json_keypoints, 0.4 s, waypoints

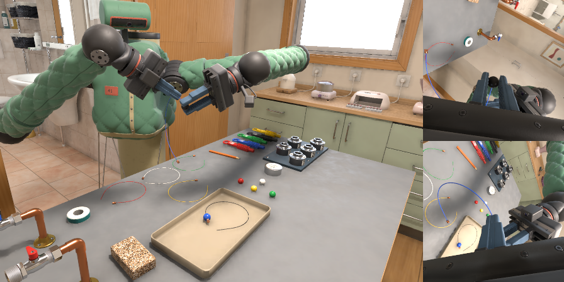R 692 343 308, -45 68 -58, -20 55 81, 0. L 738 380 289, 41 -81 -43, 44 -23 86, 19. Camera 1426 463 459, -94 -3 -35, -4 100 4
{"right": {"points": [746.0, 261.4, 377.0, 693.9, 337.6, 299.6, 689.9, 348.6, 315.7]}, "left": {"points": [689.3, 477.0, 340.2, 746.6, 375.5, 305.7, 729.4, 384.5, 272.3]}}

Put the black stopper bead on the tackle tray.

{"right": {"points": [764.1, 270.1, 370.6, 712.0, 346.2, 293.2, 708.0, 357.2, 309.4]}, "left": {"points": [689.7, 477.7, 340.1, 742.8, 378.4, 297.3, 733.9, 383.2, 280.0]}}
